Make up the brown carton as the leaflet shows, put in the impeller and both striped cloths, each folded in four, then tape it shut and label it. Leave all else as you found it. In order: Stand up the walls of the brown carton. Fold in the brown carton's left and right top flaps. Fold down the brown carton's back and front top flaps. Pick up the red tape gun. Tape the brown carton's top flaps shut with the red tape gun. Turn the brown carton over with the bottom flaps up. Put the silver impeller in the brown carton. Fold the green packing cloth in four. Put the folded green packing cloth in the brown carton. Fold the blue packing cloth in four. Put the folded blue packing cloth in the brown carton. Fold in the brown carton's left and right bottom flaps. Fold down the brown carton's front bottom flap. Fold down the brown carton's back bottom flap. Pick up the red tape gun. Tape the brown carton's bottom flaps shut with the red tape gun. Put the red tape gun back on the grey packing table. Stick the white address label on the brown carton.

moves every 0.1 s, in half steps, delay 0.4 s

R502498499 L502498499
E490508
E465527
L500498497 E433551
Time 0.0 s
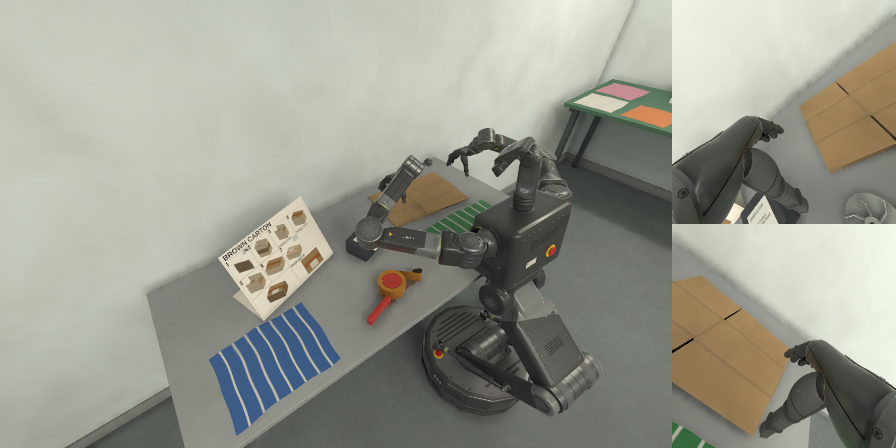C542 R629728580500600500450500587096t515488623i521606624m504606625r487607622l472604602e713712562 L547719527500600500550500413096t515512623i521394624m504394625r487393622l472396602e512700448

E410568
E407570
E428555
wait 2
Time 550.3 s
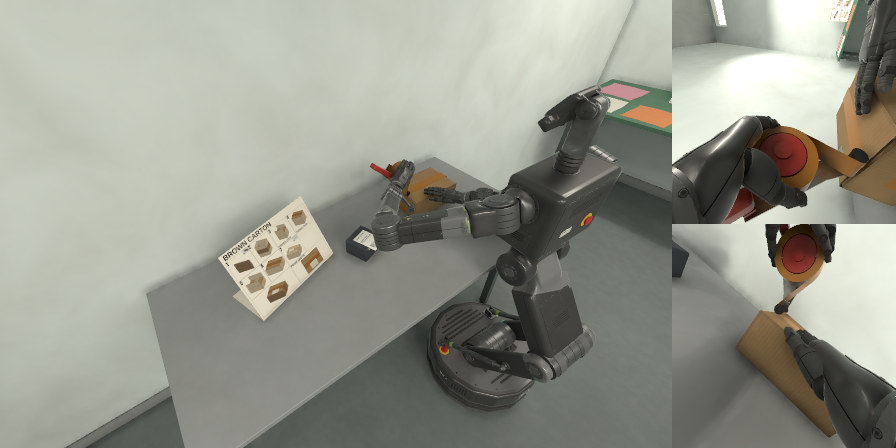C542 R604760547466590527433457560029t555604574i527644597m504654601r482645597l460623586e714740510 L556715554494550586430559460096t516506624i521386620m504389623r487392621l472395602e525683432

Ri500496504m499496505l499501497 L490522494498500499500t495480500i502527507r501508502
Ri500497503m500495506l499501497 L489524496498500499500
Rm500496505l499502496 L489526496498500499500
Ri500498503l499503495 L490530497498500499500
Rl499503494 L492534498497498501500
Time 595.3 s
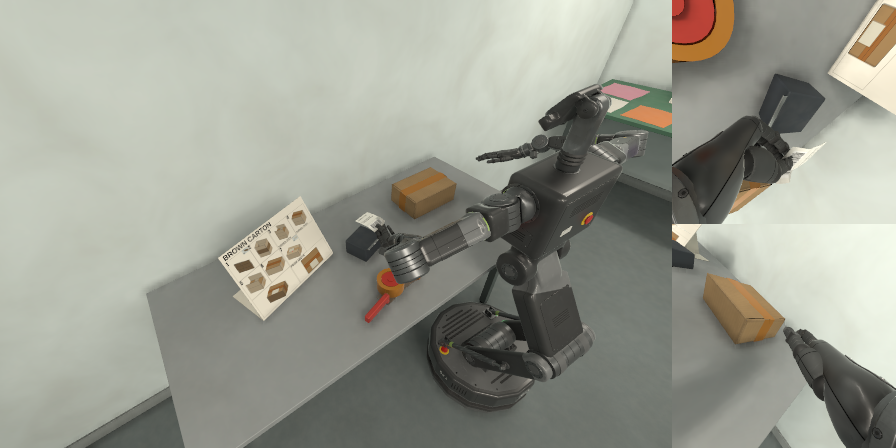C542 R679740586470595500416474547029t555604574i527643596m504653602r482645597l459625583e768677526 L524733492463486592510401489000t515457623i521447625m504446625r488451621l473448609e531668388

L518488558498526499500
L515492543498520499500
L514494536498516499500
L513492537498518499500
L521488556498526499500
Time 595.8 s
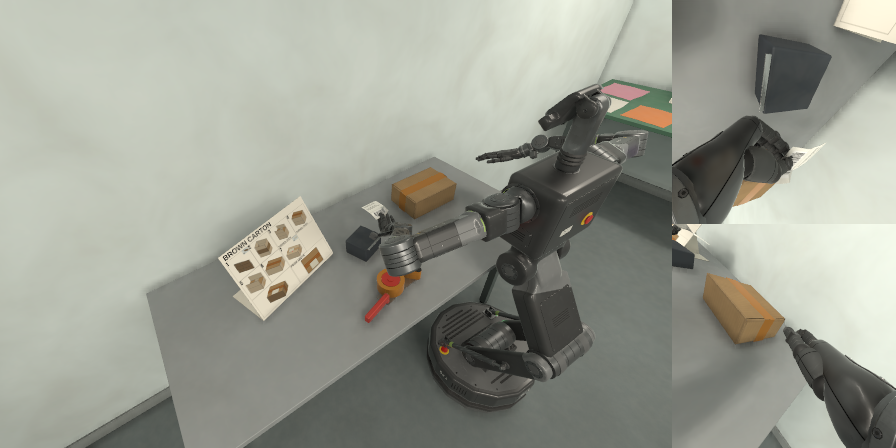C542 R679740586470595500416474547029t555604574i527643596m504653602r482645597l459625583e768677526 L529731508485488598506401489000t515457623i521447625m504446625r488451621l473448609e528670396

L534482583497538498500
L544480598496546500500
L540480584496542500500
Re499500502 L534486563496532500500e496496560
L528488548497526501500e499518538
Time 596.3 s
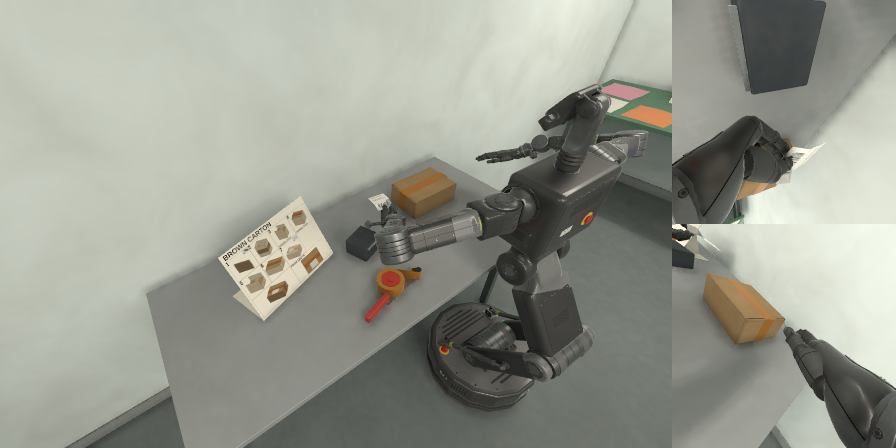C542 R679740586470595500416474547029t555604574i527643596m504653602r482645597l459625583e768677526 L534729519503489599504401489000t515457623i521447625m504446625r488451621l473448609e525668405

L527490545497526501500e500534532
L525488546496526500500e502540533
L526488544496526500500e504542534
L530486549497528501500t502484494e506546538
L534486554497530501500e510550552
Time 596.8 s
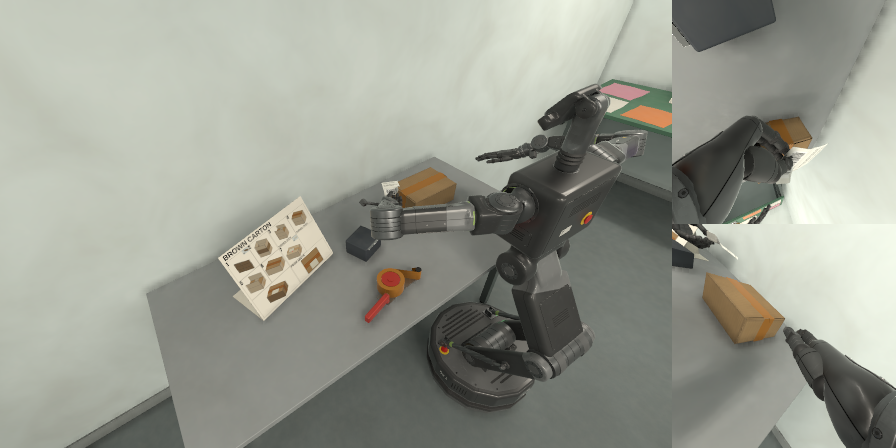C542 R679740586470595500416474547029t555604574i527643596m504653602r482645597l459625583e768677526 L544725537533492594500400491000t515457623i521447625m504446625r488451621l473448609e523665423

L537484560496534503500e516552566
L541484562495538502500e523552582
L543484563495540502500e531548591
L543486559495540502500e538544595
L543488550495538504500e543538595
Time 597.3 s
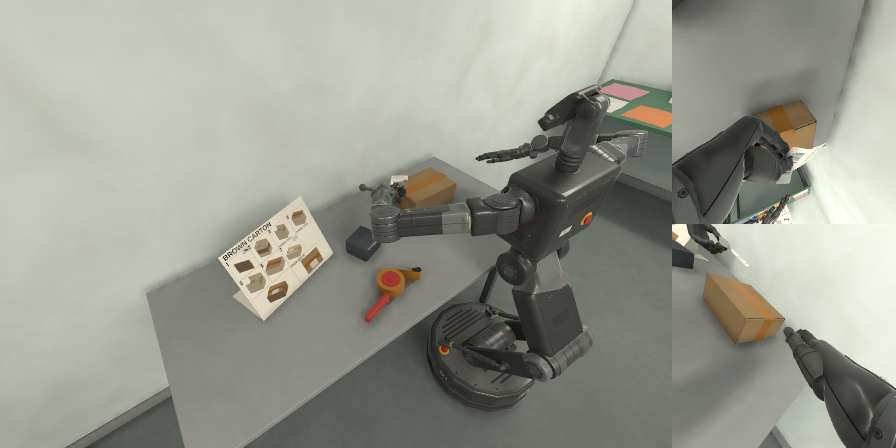C542 R679740586470595500416474547029t555604574i527643596m504653602r482645597l459625583e768677526 L552722549554495584499400495000t515457624i521447625m504446625r488451621l473448609e524675432

L542492540495536504500e548534587
L541494532495534504500e551528581
L540498523495532504500e552524575
L541500514495530504500e551522565
L540502506496530503500e550520558
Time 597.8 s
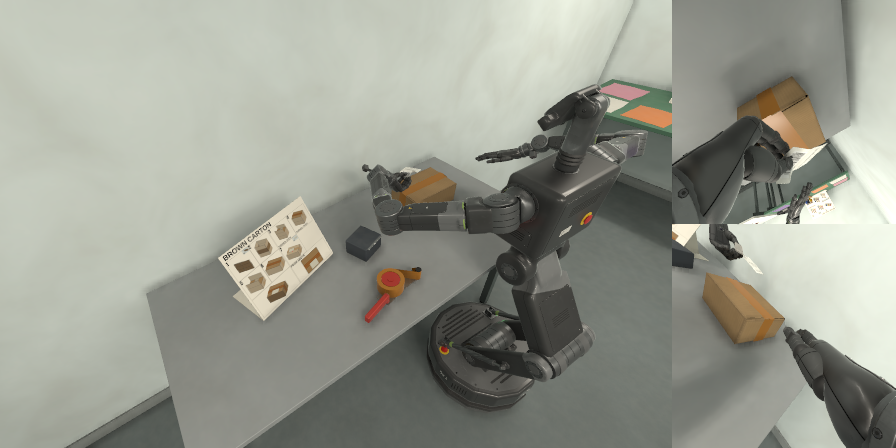C542 R679740586470595500416474547029t555604574i527643596m504653602r482645597l459625583e768677526 L563719563578500562500400500000t515457624i521447625m504446625r488451621l473448609e531687454

L540506498496528503500e545520546
L539506492498524503500e538520535
L536504488498522503500e534518526
L533504486498518503500e526516519
L527504485498514503500e520514514
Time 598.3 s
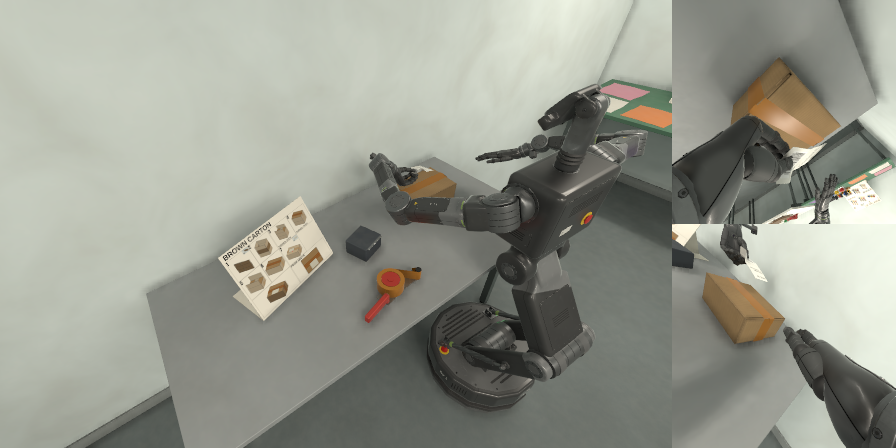C542 R679740586470595500416474547029t555604574i527643596m504653602r482645597l459625583e768677526 L574720568592505539504400503000t515457624i521447625m504446625r488451621l473448609e544693471

L519502487499510502500e514510508
L509500492500508500500
L505500496
hold
hold
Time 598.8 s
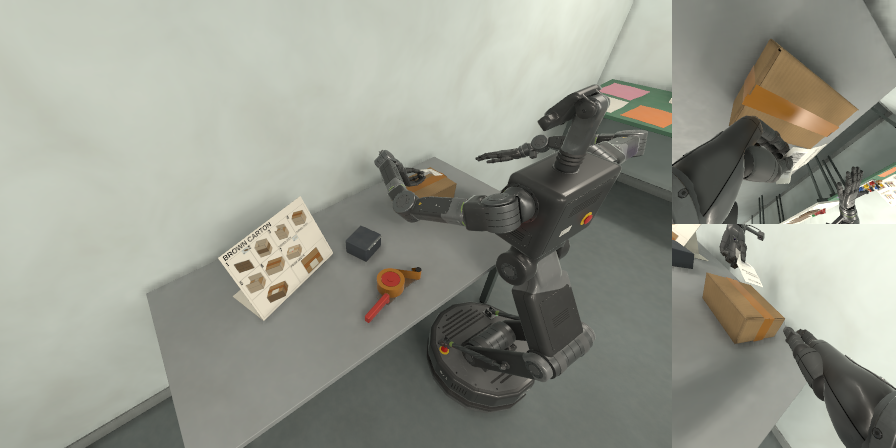C542 R679740586470595500416474547029t555604574i527643596m504653602r482645597l459625583e768677526 L583722565597508522507400505000t515457624i521447625m504446625r488451621l473448609e551697477

hold
hold
hold
L498496495
L499496493
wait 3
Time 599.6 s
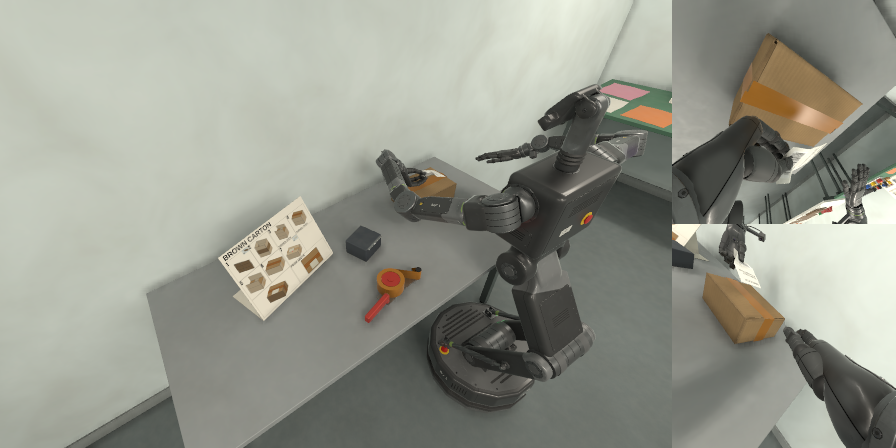C542 R679740586470595500416474547029t555604574i527643596m504653602r482645597l459625583e768677526 L584722564598508518507400505000t515457624i521447625m504446625r488451621l473448609e552697478

R488494498502490501500 L501500498499500502500
R474492497503478502500 L503504499498500503500
R464490498505470503500 L502506501497500505500
R464490498505470503500 L502506501497500505500
R464490498505470503500 L503506499497500505500
R462490499503470502500 L502506497497500505500
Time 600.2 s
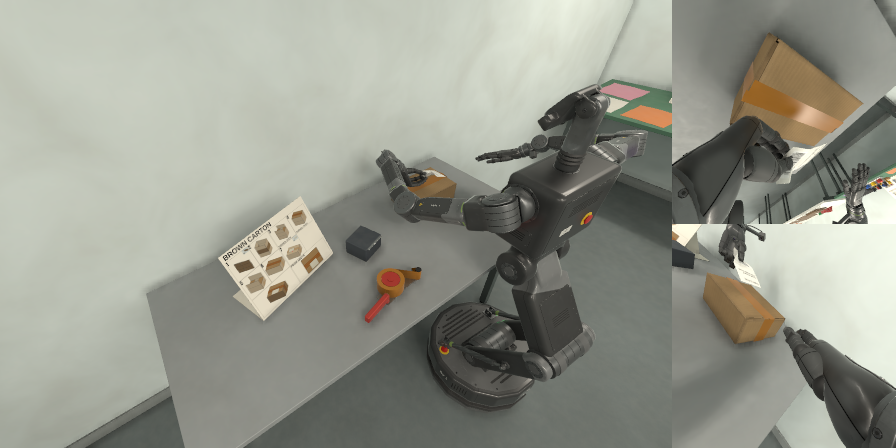C542 R679740586470595499415474545029t555604574i527643596m504653602r482645597l459625583e768677526 L584722564598508519507400505000t515457624i521447625m504446625r488451621l473448609e552698477

R461490501503470502500 L501506498499500506500
R459490500503472502500 L501506498499500506500
R458490502506472501500 L503506499497500505500
R458492502506472501500 L503504499497500505500
R458502502505470503500 L503504499497500505500
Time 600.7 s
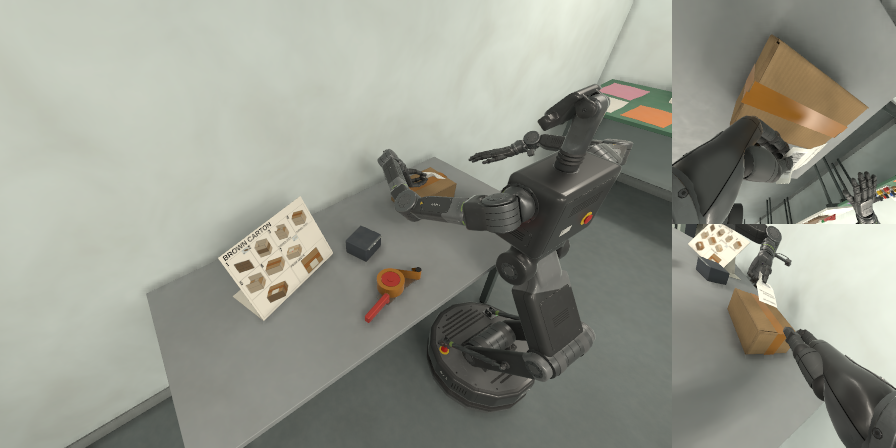C542 R670738586469595495407470522029t555604574i527643596m504653602r482645597l459625583e761689530 L585724564597513518512401508000t515457624i521447625m504446625r488451621l473448609e553697478

R455514502503470502500 L503506499497500505500
R455520502503470502500 L503506499497500505500
R452520503504472500500 L503506499496500507500
R452520503506472501500 L503506499497500505500
R449520501505470503500 L503506499497500505500
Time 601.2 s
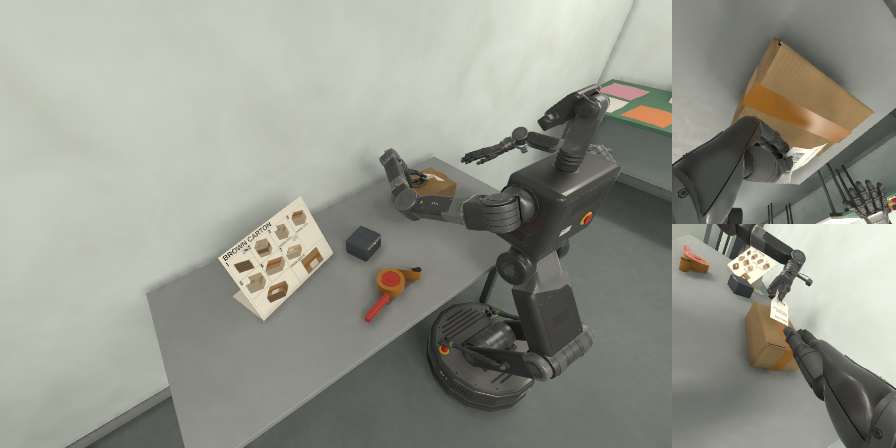C542 R660737587469595491405468497029t555604574i527643596m504653602r482645597l459625583e749697537 L585726565597518518516402510000t515457624i521447625m504446625r488451621l473448609e553697479

R448518503505470503500 L503506499497500505500
R446518502503470502500 L503506499497500505500
R446518502504472500500 L503506499497500505500
R449518501504474500500 L501506498497500505500
R466510499504482500500 L501502498
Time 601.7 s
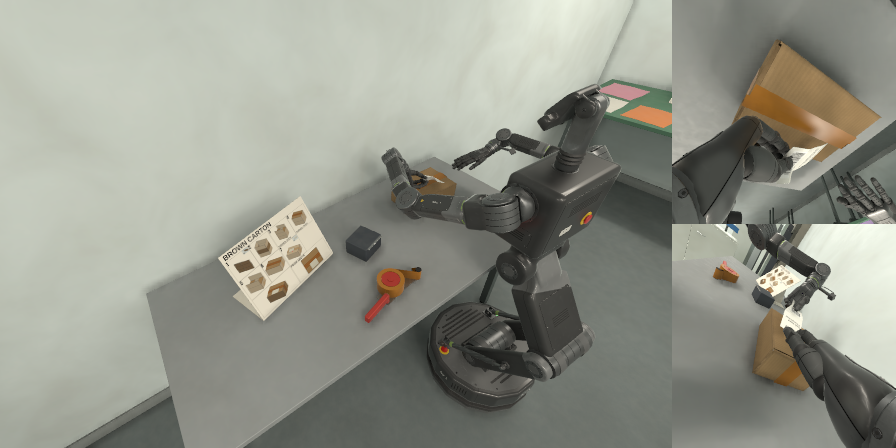C542 R649743588470594487410467472029t555604574i527643596m504653602r482645597l459625583e732704544 L586729565596523517521403513000t515457624i521447625m504446625r488451621l473448609e554696481

hold
hold
hold
R501498498
L499500497
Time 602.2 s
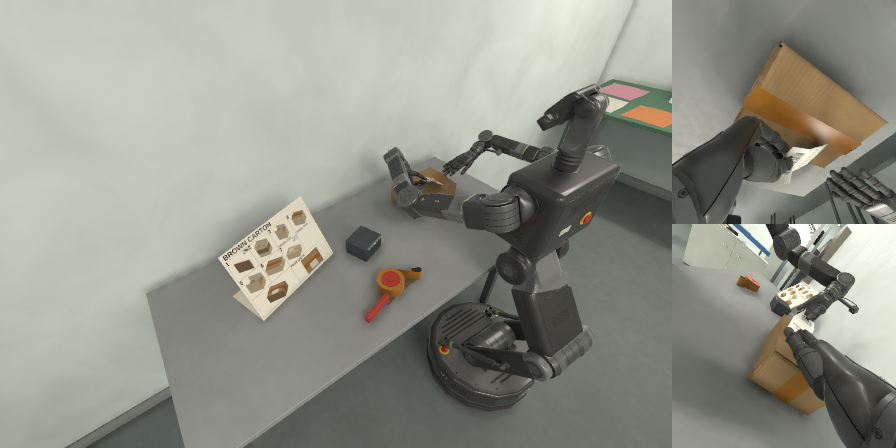C542 R637747589472594483419467452029t555604574i527643596m504653602r482645597l459625583e713704550 L587731566595527517525404515000t515457624i521447625m504446625r488451621l473448609e555695482

L499504497
L499508497
L499510497
L499508497498500503500t501485494m501505498r500502499
L498506495496500507500
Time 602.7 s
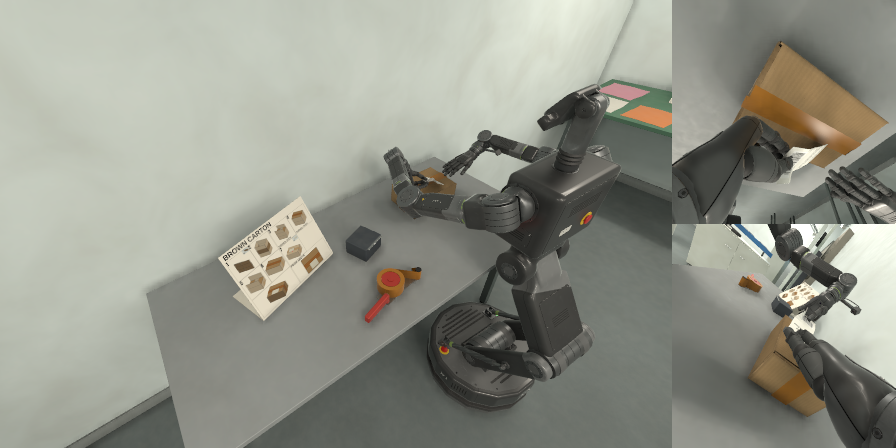C542 R637747589472595483419467451029t555604574i527643596m504653602r482645597l459625583e712704550 L587731566595527517525404515000t515457624i521447625m504446625r488451621l473448609e555695482

L498504495493500512500
L497504496492500514500
L497502496492500514500
L497502496493500512500
L497504494494500510500
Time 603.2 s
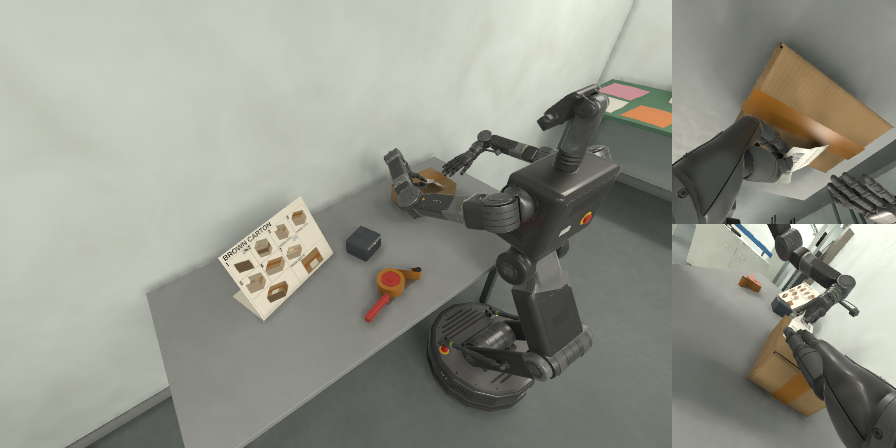C542 R637747589472595483419467451029t555604574i527643596m504653602r482645597l459625583e712704550 L587733566594530516527405516000t515457624i521447625m504447625r488451621l473448609e556696482

L497504496494500510500
L497502496495500509500
hold
hold
hold
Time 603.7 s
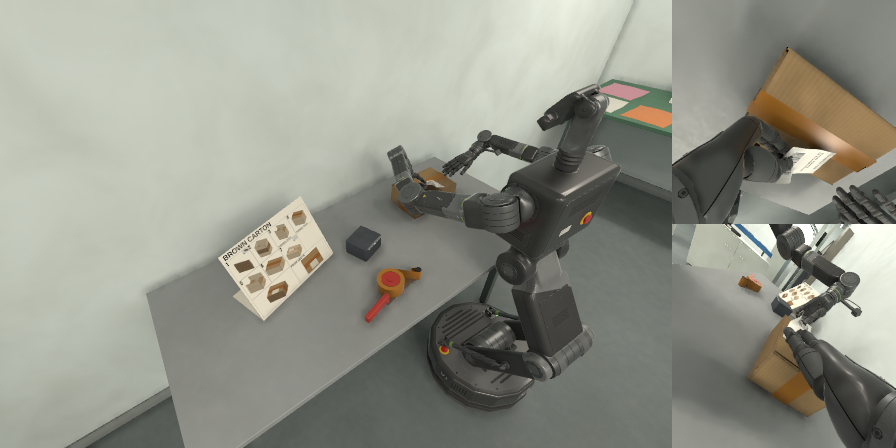C542 R637747589472595483419467451029t555604574i527643596m504653602r482645597l459625583e712704550 L586735565590540514537410522000t515457624i521447625m505447625r487452621l473448609e557693484

R485502489
R471506482499500502500
R462510474
R461510476499500502500
R461510476
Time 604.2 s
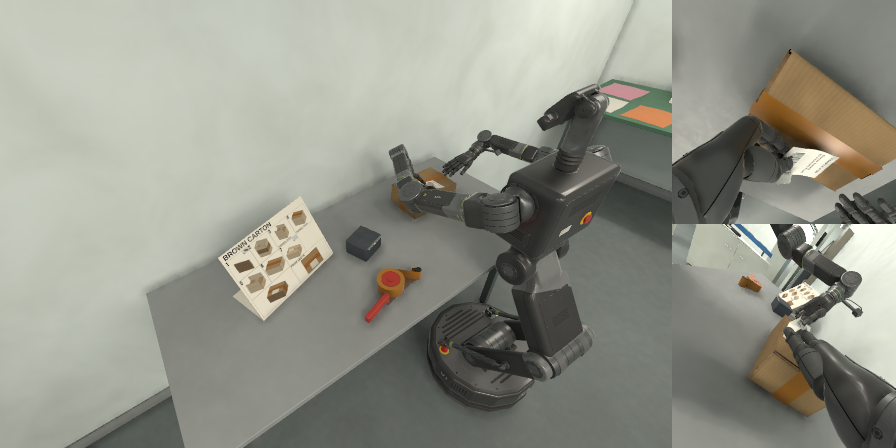C542 R637747589472595483419467451029t555604574i527643596m504653602r482645597l459625583e712704550 L586736565589544513540412524000t515457624i521447625m505447625r487452621l473448609e557693485

R464510478
R476512482e489504499
R488514489 L501498498
R496514495
R496514495
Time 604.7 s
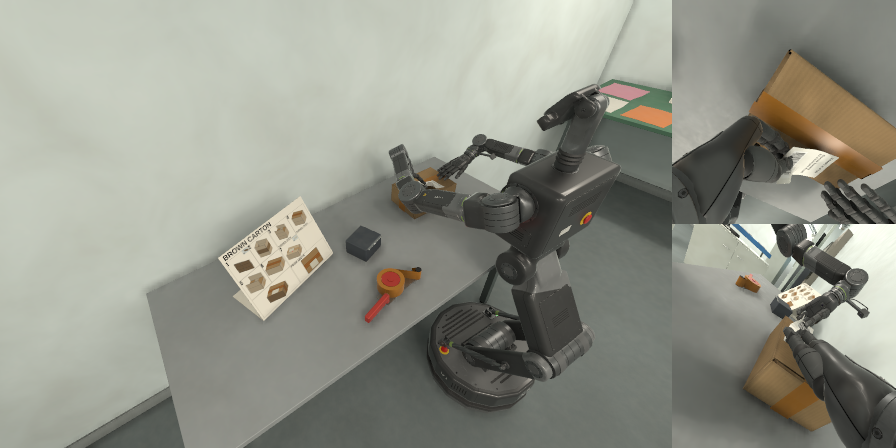C542 R629750584471594482419466452029t555604574i527643596m504653602r482645597l459625583e709707549 L586736565589544513540412524000t515457624i521447625m505447625r487452621l473448609e557693485

R497512496
R497508496 L502498497
R499506497
R499506497
R501506498 L499500497
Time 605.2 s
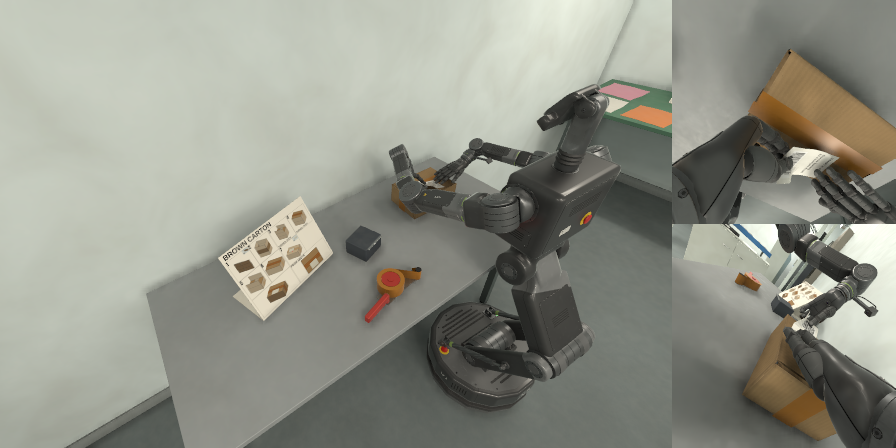C542 R625754582471594482419466452029t555604574i527643596m504653602r482645597l459625583e707708548 L586736565589544513540412524000t515457624i521447625m505447625r487452621l473448609e558693485

R501506498
hold
hold
hold
R499500497499500502500
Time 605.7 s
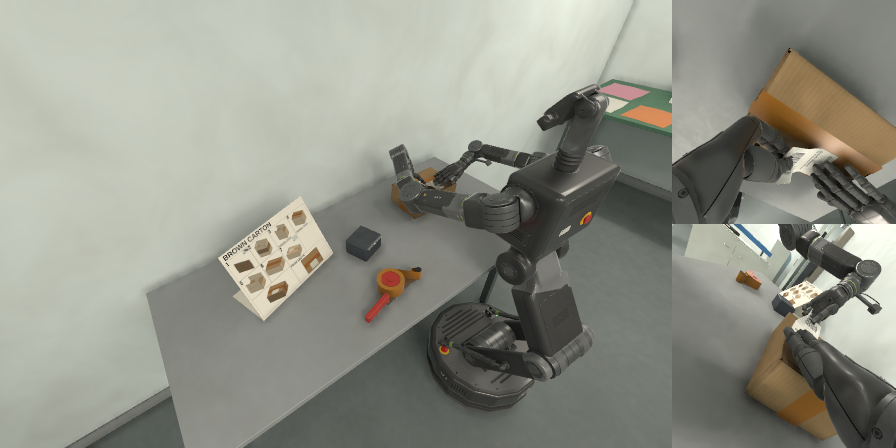C542 R625756582471594482419466452029t555604574i527643596m504653602r482645597l459625583e706709548 L586736565589544513540412524000t515457624i521447625m505447625r487452621l473448609e558693485

R499502497
R499502497m501499500
R499502497
R499502497499500502500
R499504497i500500501m501500501
